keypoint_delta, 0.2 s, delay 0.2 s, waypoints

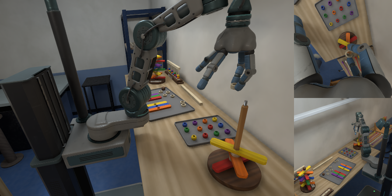R 247 181 475, 0 100 0, 51 0 -86, 139, tips 0 -126 136, 32 0 163, 0 32 162, -126 0 136. Base. Camera 498, -3 42 91, 100 8 0

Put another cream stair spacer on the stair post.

R516503414504501497499500504t500501500i497500499m500498499r499500499 B500500500
